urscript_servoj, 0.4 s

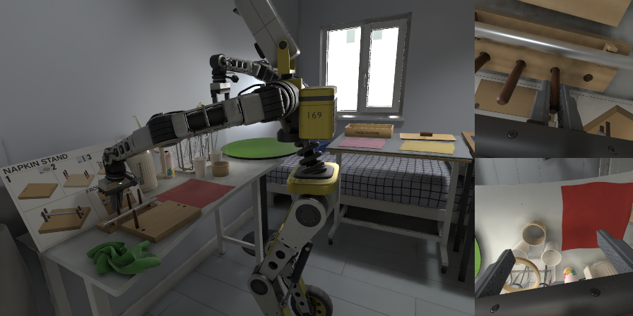R joints 116 43 -92 111 -66 98 -110, 374 -150 1107, 0 0 -100, 0 100 0, 110. L joints 80 32 -104 47 96 -55 5, 624 304 811, 25 -5 -97, 18 98 0, 11. Torso joints 409. Base. Camera -188 1001 1240, 39 -88 -28, -92 -38 -7
servoj([2.0314, 0.7471, -1.5971, 1.9342, -1.1502, 1.7153, -1.9280]) # right
rq_move(0) # right
servoj([1.3881, 0.5633, -1.8151, 0.8272, 1.6669, -0.9635, 0.0882]) # left
rq_move(230) # left
set_torso([0.409])
set_base([0.000, 0.000, 0.0000])

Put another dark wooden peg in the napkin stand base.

servoj([2.0317, 0.7469, -1.5969, 1.9348, -1.1499, 1.7154, -1.9270]) # right
servoj([1.5192, 0.6919, -1.7998, 1.0516, 1.6212, -1.0753, 0.1853]) # left
rq_move(255) # left
set_base([0.000, 0.000, 0.0003])
